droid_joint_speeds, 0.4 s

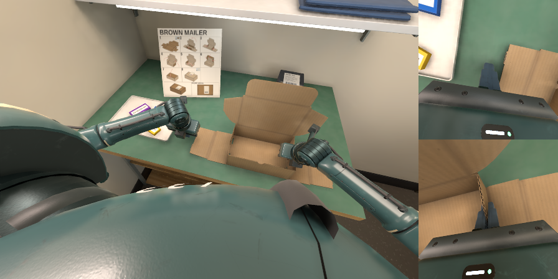R joints 43 29 -69 92 25 -67 55, 530 -111 18, 52 6 -85, 13 -99 1, 2. L joints 23 48 -42 107 33 -80 50, 453 288 25, 33 10 -94, 15 -99 -5, 0. Torso joints 449. Base. Head 24 53. Camera 93 30 569, 55 24 -80, 41 -91 0

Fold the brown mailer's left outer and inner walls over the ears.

[0.00, 0.00, 0.00, 0.00, 0.00, 0.00, 0.00, 1.00, 0.01, -0.04, -0.02, -0.01, -0.03, -0.02, 0.02, 1.00, 0.000, 0.000, 0.000, 0.000, 0.00, 0.00]
